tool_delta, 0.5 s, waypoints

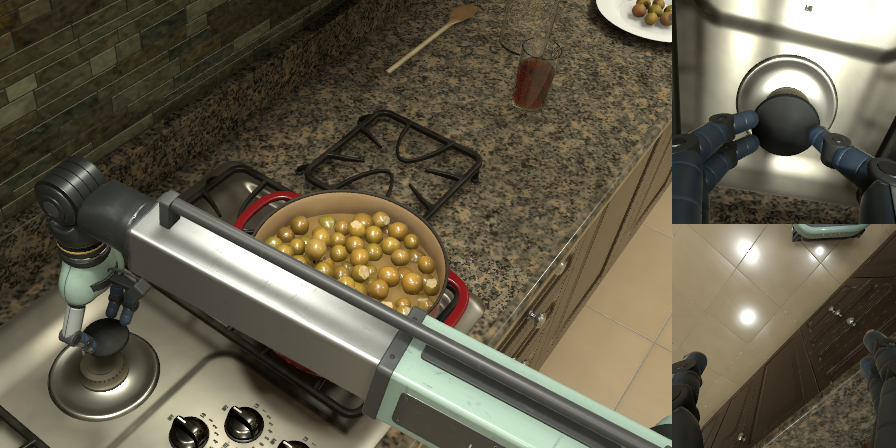R 747 756 927, 0 100 0, -99 0 -14, 126, tips 0 -75 146, 12 74 147, -12 74 147. L -256 875 665, 0 100 0, -47 0 -88, 41, tips 0 29 145, 12 -29 147, -12 -29 147. Camera 981, 4 71 71, 100 -5 0

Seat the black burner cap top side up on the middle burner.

R500500500 L487502555500497500485t500479494i500516496m500516496
